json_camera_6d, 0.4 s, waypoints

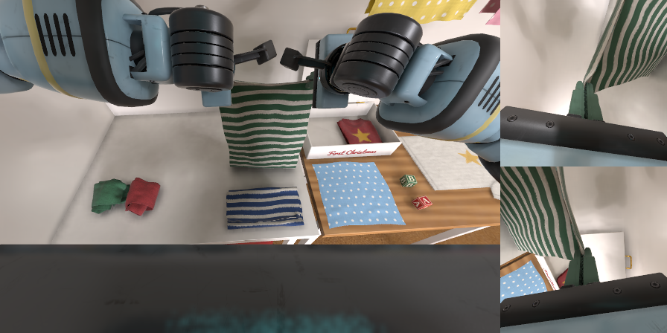R 138 -190 430, -5 -30 95, -4 -95 -30, 2. L -64 -190 419, -5 -30 95, 4 95 31, 2. Base. Head 0 55. Camera 738, 0 -57 -82
{"right": {"position": [0.138, -0.190, 0.430], "rotation": [-0.998, 0.049, -0.039, -0.036, -0.953, -0.301], "gripper": 0.002}, "left": {"position": [-0.064, -0.190, 0.419], "rotation": [0.998, -0.053, 0.035, 0.040, 0.951, 0.306], "gripper": 0.002}, "base": [0.000, 0.000, 0.000], "head": [0.000, 0.959]}

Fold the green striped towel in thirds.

{"right": {"position": [0.131, -0.244, 0.431], "rotation": [-0.998, 0.049, -0.039, -0.027, -0.899, -0.436], "gripper": 0.000}, "left": {"position": [-0.071, -0.246, 0.418], "rotation": [0.998, -0.053, 0.035, 0.032, 0.896, 0.442], "gripper": 0.000}, "base": [0.000, 0.000, 0.000], "head": [0.000, 0.957]}
